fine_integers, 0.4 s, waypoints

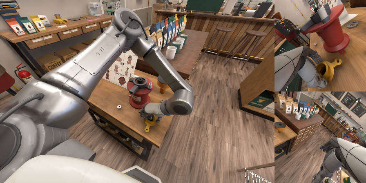R 406 -389 444, 0 0 -100, 100 0 0, 104, tips 9 -10 133, 25 112 135, 7 113 135, -11 113 131. L 424 85 43, 0 0 -100, 3 -100 0, 62, tips 12 -11 134, 26 -89 135, 7 -89 136, -11 -46 66. Base. Head 25 45. Camera 128 31 547, 64 30 -71, 42 -91 0
40632,-38901,44360,-22180,-22199,6,10370,876,-996,13308,2490,11223,13492,653,11267,13535,-1139,11307,13135,42366,8540,4306,31401,424,-61,6178,1205,-1082,13412,2573,-8864,13548,703,-8897,13581,-1110,-4579,6554,0,0,0,4326,7912

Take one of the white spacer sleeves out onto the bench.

40571,-38956,44375,-22191,-22211,2,10370,877,-993,13309,2491,11221,13493,655,11266,13535,-1140,11305,13136,42369,8497,6003,31367,317,-24,5943,1206,-1289,13413,2570,-8924,13547,698,-8947,13576,-1108,-4334,7078,-4,17,-1,4331,7912
